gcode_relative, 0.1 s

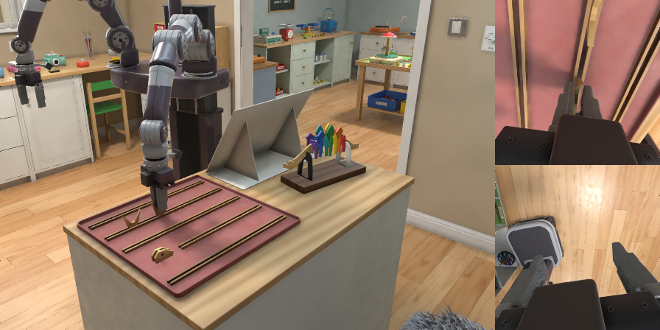R 323 -433 198, 0 0 -100, 0 -100 0, 94. L 517 360 42, -1 -1 -100, -23 -97 1, 14. Base. Camera 1382 1152 650, -80 -46 -39, -50 87 0

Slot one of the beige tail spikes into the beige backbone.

G4 P0
